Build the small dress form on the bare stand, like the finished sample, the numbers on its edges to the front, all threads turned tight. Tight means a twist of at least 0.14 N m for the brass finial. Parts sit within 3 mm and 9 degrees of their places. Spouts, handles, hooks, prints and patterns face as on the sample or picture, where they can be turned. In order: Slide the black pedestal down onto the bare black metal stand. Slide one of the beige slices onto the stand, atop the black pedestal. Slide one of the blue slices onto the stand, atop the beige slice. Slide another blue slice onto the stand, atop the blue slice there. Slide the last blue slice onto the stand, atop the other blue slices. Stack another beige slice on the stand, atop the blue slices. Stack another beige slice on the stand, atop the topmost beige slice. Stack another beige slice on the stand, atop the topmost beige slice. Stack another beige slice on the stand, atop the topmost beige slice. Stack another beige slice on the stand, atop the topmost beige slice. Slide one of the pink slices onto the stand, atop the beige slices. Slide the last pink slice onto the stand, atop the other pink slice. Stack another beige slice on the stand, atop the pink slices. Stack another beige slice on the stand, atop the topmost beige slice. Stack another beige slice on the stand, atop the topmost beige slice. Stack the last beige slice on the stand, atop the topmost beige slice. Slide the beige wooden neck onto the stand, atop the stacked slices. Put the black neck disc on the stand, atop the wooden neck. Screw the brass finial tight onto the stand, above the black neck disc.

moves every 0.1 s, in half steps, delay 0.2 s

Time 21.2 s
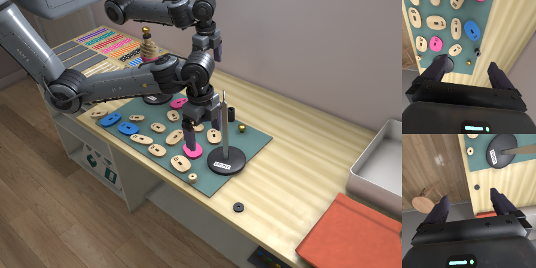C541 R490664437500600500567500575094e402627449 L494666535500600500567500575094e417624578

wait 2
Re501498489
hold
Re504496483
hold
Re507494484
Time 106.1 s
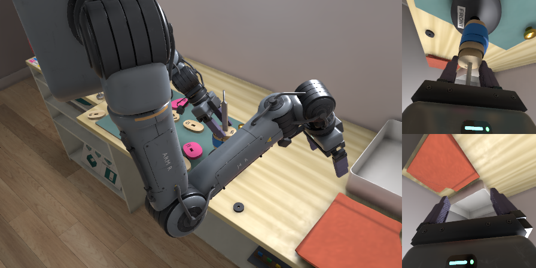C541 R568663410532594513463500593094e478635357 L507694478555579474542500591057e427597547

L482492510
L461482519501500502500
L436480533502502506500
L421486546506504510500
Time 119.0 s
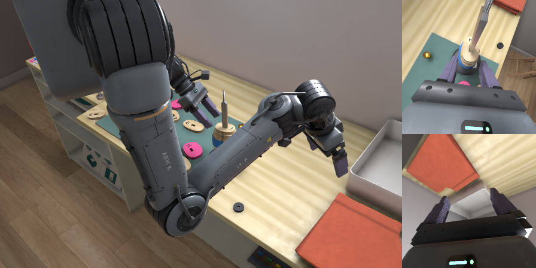C541 R568663410532594513463500593094e478634357 L495687485557577471455500411051e424584554

L446542582510530515504e498472510
L448542584513530515500
L443544582513530515505
L445542583513530512500
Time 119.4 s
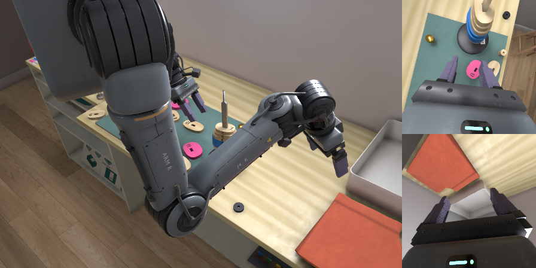C541 R568663410532594513463500593094e478635357 L483695502542584466437500423051e420576557

L446542582515532511500
L446542582515532511500
L448542584515530511500
L447542586516530510503
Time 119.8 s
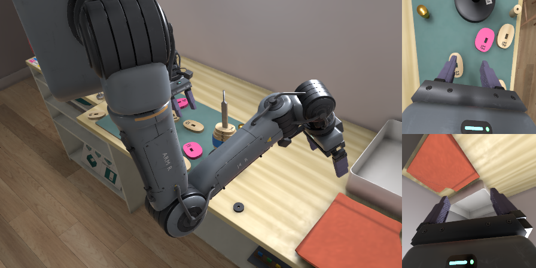C541 R568663410532594513463500593094e478635357 L470704520526591467420501440056e420574557

L451546578516528507500
L459552566514524507500
L469552547510516505500
L487544524507508502500
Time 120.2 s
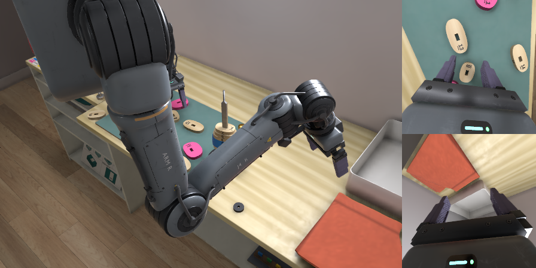C541 R568663410532594513463500593094e478635357 L459714538512596473409501459059e423577557

L495530510
hold
L500502500500500500500
hold
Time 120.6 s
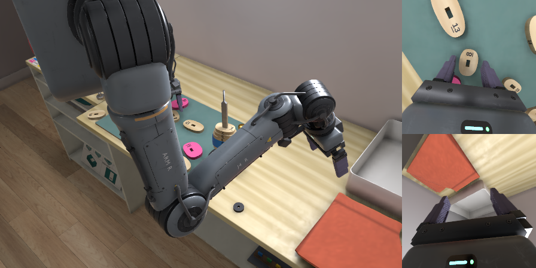C541 R568663409532594513463500593094e478635357 L455724545508597477406500467059e427583554

hold
L500510500
L500522497
L502524496
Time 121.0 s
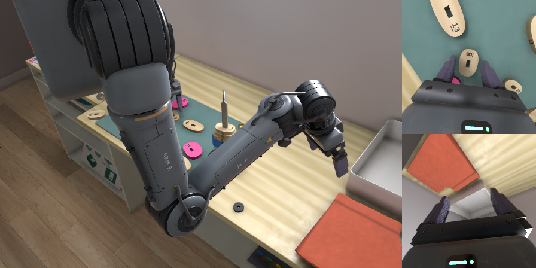C541 R568663410532594513463500593094e478635357 L455724545508597477406500467059e428583554

L502520499
L500512500
hold
hold
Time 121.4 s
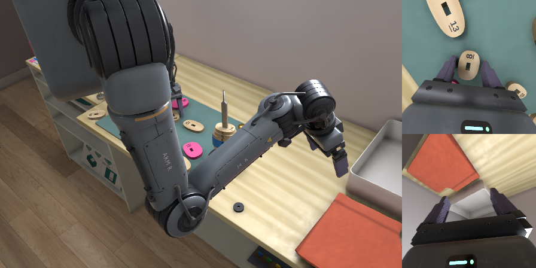C541 R568663410532594513463500593094e478635357 L455728544508597477406500467059e430587552

L500498500500500500460
L500500500500500500460
L500500500500500500460
hold
L500500500500500500460
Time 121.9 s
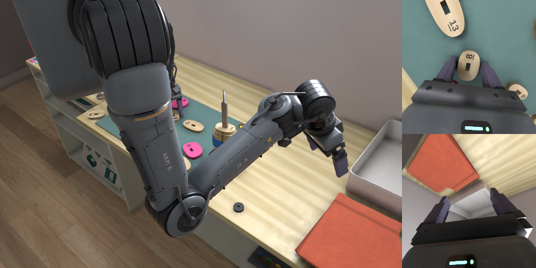C541 R568663410532594513463500593094e478635357 L455729545508597477406500467054e430588552

L500500500500500500490
L500496500500500500490
L500482500500498500490
L502464499e490466516
L512440487500494500500e482448523
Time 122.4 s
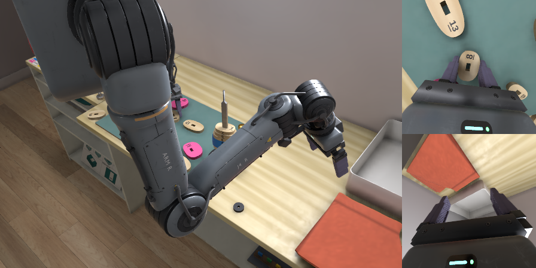C541 R568663409532594513463500593094e478635357 L455729544508597477406500467045e430588552

L524422469500488500500
L535418455500484500500
L543422445498480501500
L546424440498478501500
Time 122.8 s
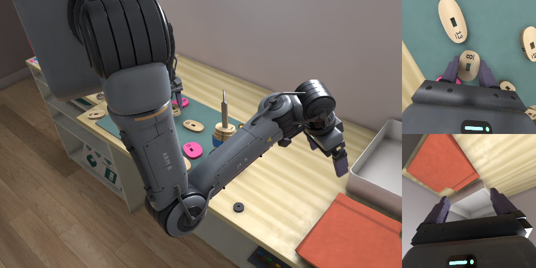C541 R568663410532594513463500593094e478634357 L457719542509597478407500463045e425577556

L546424440500478500500
L546424440500478500500
L548422439500478500500
L546424440500478500500
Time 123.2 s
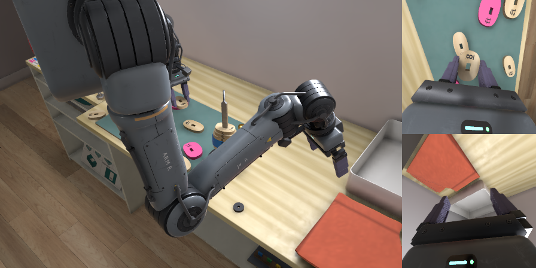C541 R568663410532594513463500593094e478635357 L467699529512597480415500448045e419569559

L546424440499478498500
L546424440499478498500
L545424441498478501500e534488503
L546424440498478501500
